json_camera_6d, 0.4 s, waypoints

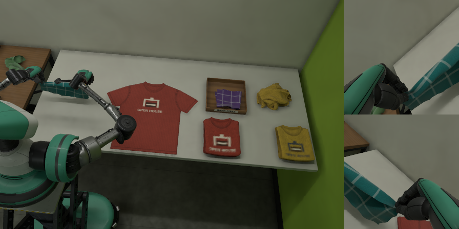R -487 -173 1672, -4 42 91, -4 -91 42, 0, tips 13 42 125, 21 49 125, 1 51 126, -12 47 122, -28 49 109. L -726 -192 1680, 2 41 91, -23 89 -40, 0, tips 15 -36 125, 21 -50 125, 3 -51 125, -12 -47 122, -28 -49 110. Base. Camera 2262, 2 -57 -82
{"right": {"position": [-0.487, -0.173, 1.672], "rotation": [-0.998, 0.019, -0.053, -0.039, -0.908, 0.417], "gripper": 0.000, "thumb": [0.013, 0.042, 0.125], "index": [0.021, 0.049, 0.125], "middle": [0.001, 0.051, 0.126], "ring": [-0.012, 0.047, 0.122], "little": [-0.028, 0.049, 0.109]}, "left": {"position": [-0.726, -0.192, 1.680], "rotation": [0.973, 0.200, -0.114, -0.229, 0.888, -0.398], "gripper": 0.000, "thumb": [0.015, -0.036, 0.125], "index": [0.021, -0.050, 0.125], "middle": [0.003, -0.051, 0.125], "ring": [-0.012, -0.047, 0.122], "little": [-0.028, -0.049, 0.110]}, "base": [0.000, 0.000, 0.000]}

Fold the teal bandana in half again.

{"right": {"position": [-0.488, -0.152, 1.698], "rotation": [-0.998, 0.018, -0.053, -0.039, -0.908, 0.418], "gripper": 0.000, "thumb": [0.020, 0.083, 0.101], "index": [0.018, 0.026, 0.114], "middle": [0.005, 0.039, 0.119], "ring": [-0.012, 0.047, 0.122], "little": [-0.028, 0.049, 0.109]}, "left": {"position": [-0.728, -0.172, 1.705], "rotation": [0.973, 0.200, -0.114, -0.229, 0.888, -0.399], "gripper": 0.000, "thumb": [0.021, -0.078, 0.102], "index": [0.019, -0.026, 0.114], "middle": [0.005, -0.040, 0.119], "ring": [-0.012, -0.047, 0.122], "little": [-0.028, -0.049, 0.110]}, "base": [0.000, 0.000, 0.000]}
